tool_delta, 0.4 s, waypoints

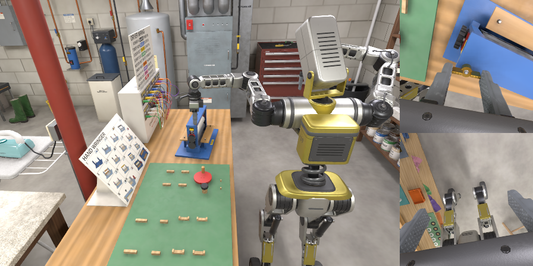R 577 472 1250, 0 100 0, 100 0 -8, 110. L -48 607 1180, -1 100 0, 2 1 100, 39. Base. Camera 833, -2 50 86, 100 4 0

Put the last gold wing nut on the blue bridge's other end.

R500500500 L500500499500500596520 B500500500
